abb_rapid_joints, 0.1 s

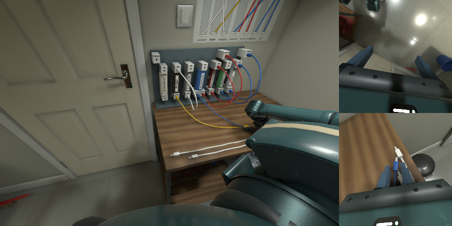R joints 92 111 -114 102 -137 93 124, 139 -711 31, -42 -61 -67, -82 58 -1, 26. L joints 149 89 -123 125 -74 110 -142, 301 378 210, 0 -1 -100, 1 100 -1, 110. Torso joints 319. Base. Head -34 38. Camera 101 -48 460, 65 -44 -61, -56 -83 0
T_ROB_R: MoveAbsJ [92.0,111.4,-114.1,102.0,-137.5,93.4,124.4], vmax, fine, tool0;
T_ROB_R: g_MoveTo 26.5;
T_ROB_L: MoveAbsJ [149.4,89.0,-123.4,125.0,-73.5,110.3,-141.7], vmax, fine, tool0;
T_ROB_L: g_MoveTo 110.0;
Set_torso [319.0];
Set_base [0.0,0.0,0.0];
Set_head [-33.9,37.9];

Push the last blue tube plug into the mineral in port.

T_ROB_R: MoveAbsJ [92.6,110.4,-117.2,99.3,-137.3,91.1,125.7], vmax, fine, tool0;
T_ROB_L: MoveAbsJ [149.4,89.0,-123.3,124.9,-73.4,110.4,-141.7], vmax, fine, tool0;
Set_base [0.1,0.0,0.0];
